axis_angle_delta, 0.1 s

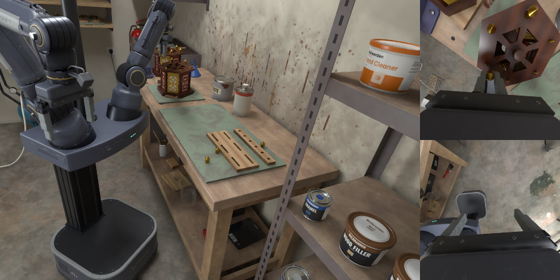R 330 -329 1187, 0 0 -100, 0 -100 0, 110. L -81 639 1119, 0 -1 -100, 100 -6 0, 18. Base. Camera 897 -729 1546, -35 79 -51, 89 45 10

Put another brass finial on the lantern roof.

right position: 0.0 0.0 0.0
left position: -1.0 1.0 -1.3; rotation: 0.28 -0.12 0.95 2.2; gripper: 0.0
base: 0.0 0.0 0.0
